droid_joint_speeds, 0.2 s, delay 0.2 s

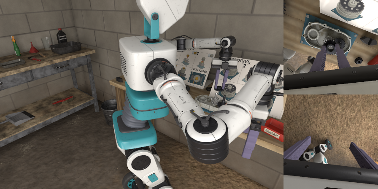R joints 116 98 -101 127 -84 104 -111, 292 -420 992, 0 0 -100, -63 -78 0, 128. L joints 87 13 -78 78 -95 101 127, 501 36 972, -1 0 -100, 89 -46 -1, 29. Torso joints 367. Base. Camera -177 -826 1460, 20 86 -47, 97 -24 -3

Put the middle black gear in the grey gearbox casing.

[0.00, 0.00, 0.00, 0.00, 0.00, 0.00, -0.01, 0.00, -0.02, -0.10, -0.03, -0.13, -0.04, -0.06, -0.06, 1.00, 0.000, 0.000, 0.000, 0.00]
